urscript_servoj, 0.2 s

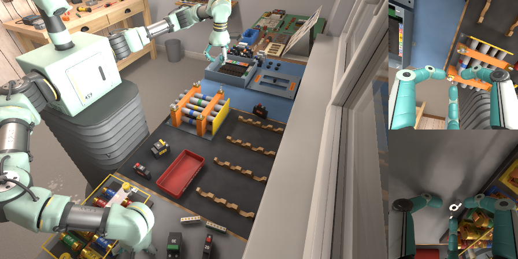R joints 89 41 -113 72 -105 96 -2, 518 -334 757, -25 0 -97, -97 -1 25, 43, tips 0 -30 132, 26 15 133, -26 15 133. L joints 104 68 -82 95 -138 142 -66, 445 446 1010, 0 0 -100, 77 -64 0, 33, tips 0 24 133, 21 -12 133, -21 -12 133. Torso joints 280. Base. Camera 814 -429 1492, -36 61 -70, 88 48 -4
servoj([1.5599, 0.7214, -1.9666, 1.2632, -1.8364, 1.6773, -0.0330]) # right
rq_move(177) # right
set_thumb([0.000, -0.030, 0.132]) # right
set_index([0.026, 0.015, 0.133]) # right
set_middle([-0.026, 0.015, 0.133]) # right
servoj([1.8190, 1.1864, -1.4348, 1.6606, -2.4134, 2.4847, -1.1589]) # left
rq_move(196) # left
set_thumb([0.000, 0.024, 0.133]) # left
set_index([0.021, -0.012, 0.133]) # left
set_middle([-0.021, -0.012, 0.133]) # left
set_torso([0.280])
set_base([0.000, 0.000, 0.0000])

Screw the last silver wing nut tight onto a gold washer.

rq_move(194) # right
set_thumb([0.000, -0.024, 0.132]) # right
set_index([0.022, 0.013, 0.133]) # right
set_middle([-0.022, 0.013, 0.133]) # right
set_thumb([0.000, 0.025, 0.133]) # left
set_middle([-0.021, -0.013, 0.133]) # left
set_base([0.000, 0.000, 0.0001])
